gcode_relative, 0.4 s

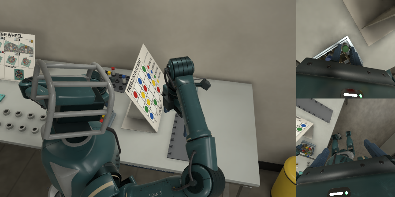R 328 -128 447, 0 0 -100, 0 -100 0, 110. L 263 412 81, 22 1 -98, 6 -100 1, 27. Base. Camera -34 -644 1122, 33 66 -68, 88 -47 -2

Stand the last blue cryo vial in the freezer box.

T2 G91 G1 X22.4 Y25.9 Z31.5 A-0.2 B1.7 C2.0 S31.7
